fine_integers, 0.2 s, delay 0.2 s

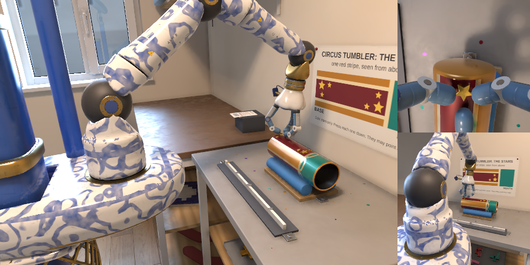R 573 86 120, -14 10 -98, 87 -46 -17, 18, tips 0 -17 133, 15 9 133, -15 9 133. Base. Camera 104 -671 429, 23 92 -32, 96 -26 -6
57319,8631,11989,-25478,-15407,978,1838,0,-1697,13259,1502,878,13273,-1480,878,13288,0,0,0

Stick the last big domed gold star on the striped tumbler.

57340,8865,11775,-25476,-15408,982,270,0,-933,13256,744,488,13278,-722,387,13292,19,-4,0
